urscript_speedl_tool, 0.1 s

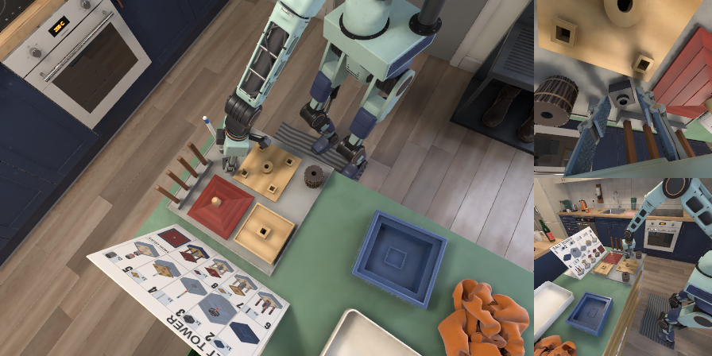R -228 831 388, -36 93 -2, 9 1 -100, 48. Base. Camera 879, -12 93 36, 99 13 0

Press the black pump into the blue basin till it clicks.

speedl(in_tool([0.000, 0.000, 0.000, 0.00, 0.00, 0.00]), a=5)
rq_move(166)
set_base([0.000, 0.000, 0.00])
